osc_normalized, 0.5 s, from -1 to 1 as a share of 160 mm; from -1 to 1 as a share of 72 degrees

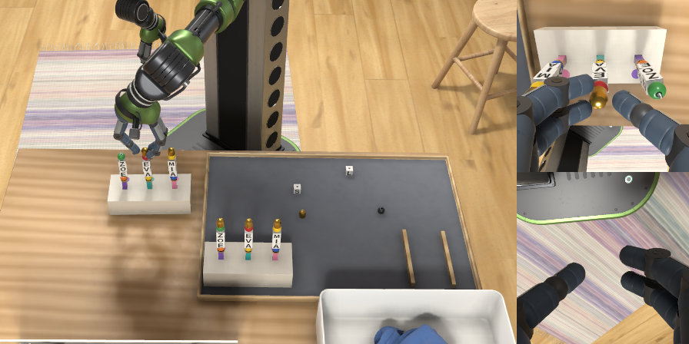R 73 -199 641, 0 -1 -100, 100 0 0, 27, tips 0 -23 145, 12 22 147, -12 22 147. L 604 318 989, -1 0 -100, 58 -82 0, 15, tips 0 16 145, 12 -15 147, -12 -16 146. Base. Camera 1330 1181 2102, -54 -42 -73, -63 78 2

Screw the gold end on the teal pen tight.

[0.000, 0.000, 0.000, 0.000, 0.000, 0.000, 0.57, 0.000, 0.000, 0.000, 0.000, 0.000, 0.000, 0.000, 0.000, 0.000, 0.004, 0.021, 0.005, 0.002, 0.000, 0.669, 0.83, 0.000, -0.024, -0.004, 0.000, 0.028, -0.003, 0.000, 0.027, -0.005, 0.000, 0.000, 0.000]
